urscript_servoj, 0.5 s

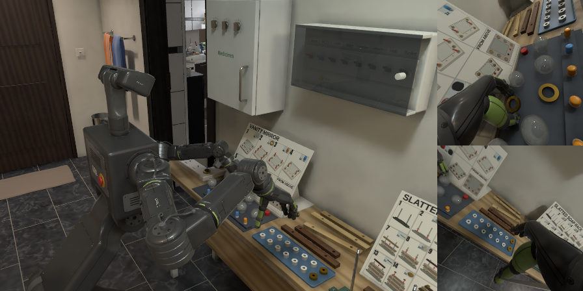R joints 92 112 -76 128 -91 69 -161, 321 -443 207, -1 0 -100, 100 -1 -1, 96, tips 15 -12 123, 21 106 124, 4 106 125, -13 107 122, -28 104 102. L joints 54 18 -58 86 52 -66 2, 531 -12 20, 0 0 -100, -62 78 0, 42, tips 15 -18 124, 24 -75 125, 6 -75 125, -10 -40 66, -22 -39 60. Torso joints 354. Base. Camera -329 -1118 831, 51 77 -38, 83 -56 0
servoj([1.6085, 1.9478, -1.3196, 2.2315, -1.5966, 1.1984, -2.8166]) # right
rq_move(0) # right
set_thumb([0.015, -0.012, 0.123]) # right
set_index([0.021, 0.106, 0.124]) # right
set_middle([0.004, 0.106, 0.125]) # right
set_ring([-0.013, 0.107, 0.122]) # right
set_little([-0.028, 0.104, 0.102]) # right
servoj([0.9367, 0.3176, -1.0115, 1.5015, 0.9097, -1.1580, 0.0377]) # left
rq_move(143) # left
set_thumb([0.015, -0.018, 0.124]) # left
set_index([0.024, -0.075, 0.125]) # left
set_middle([0.006, -0.075, 0.125]) # left
set_ring([-0.010, -0.040, 0.066]) # left
set_little([-0.022, -0.039, 0.060]) # left
set_torso([0.354])
set_base([0.000, 0.000, 0.0000])

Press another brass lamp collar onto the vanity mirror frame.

servoj([0.9357, 0.3177, -1.0117, 1.5014, 0.9084, -1.1566, 0.0375]) # left
rq_move(175) # left
set_thumb([0.015, -0.024, 0.124]) # left
set_index([0.023, -0.068, 0.126]) # left
set_middle([0.006, -0.068, 0.125]) # left
set_ring([-0.010, -0.041, 0.066]) # left
set_little([-0.022, -0.039, 0.059]) # left
